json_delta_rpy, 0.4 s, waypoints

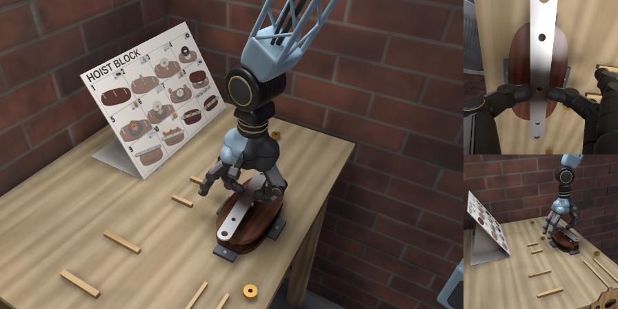R 576 196 85, 1 0 -100, 93 37 1, 21, tips 0 -25 159, 30 96 176, 0 19 161, -30 95 175. Camera 160 645 688, 56 -54 -63, -68 -73 2

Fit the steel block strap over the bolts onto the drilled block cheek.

{"arm": {"position": {"x": -5.4, "y": -10.2, "z": -15.3}, "rotation": {"roll": -0.2, "pitch": 0.2, "yaw": -4.8}, "grip": 0.04, "thumb": {"thumb_x": 0.0, "thumb_y": 12.6, "thumb_z": -6.9}, "index": {"index_x": 0.0, "index_y": 0.5, "index_z": -0.5}, "middle": {"middle_x": 0.0, "middle_y": -20.2, "middle_z": -11.9}, "ring": {"ring_x": 0.0, "ring_y": 0.9, "ring_z": -0.2}}}
